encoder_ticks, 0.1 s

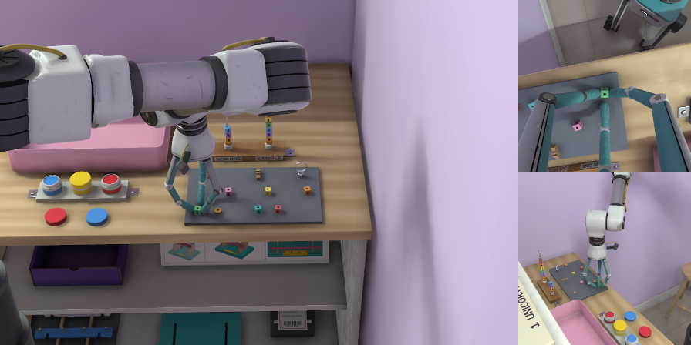R joints 78 29 -123 106 66 -57 -1, 472 -84 24, 0 0 -100, 3 100 0, 17, tips 0 -15 200, 13 7 199, -13 8 200. Torso joints 500. Base. Camera -436 -1002 1231, 58 48 -66, 63 -78 -2
2940,2383,646,3254,2797,1402,2036,17,0,-15,200,13,7,199,-13,8,200,500,0,0,2048

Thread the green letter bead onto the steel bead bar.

2937,2381,645,3250,2794,1404,2036,13,0,-13,199,11,7,199,-11,7,199,500,0,0,2048
